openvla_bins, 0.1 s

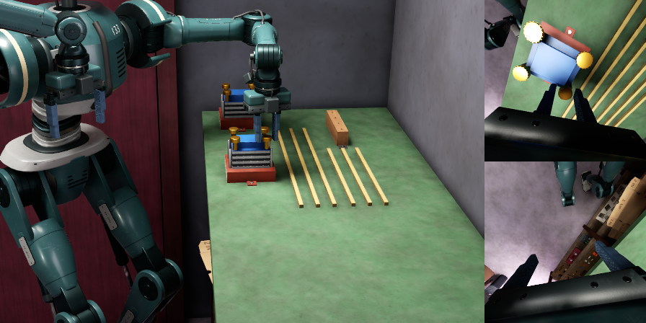R -350 -79 1639, 0 92 39, 65 -30 70, 110. L 62 -64 1955, 0 92 39, 95 -12 28, 34. Base. Camera 1623, 0 -92 -39

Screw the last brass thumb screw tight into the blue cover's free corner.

128 128 128 128 128 128 255 128 128 128 128 95 114 80 128 128 128
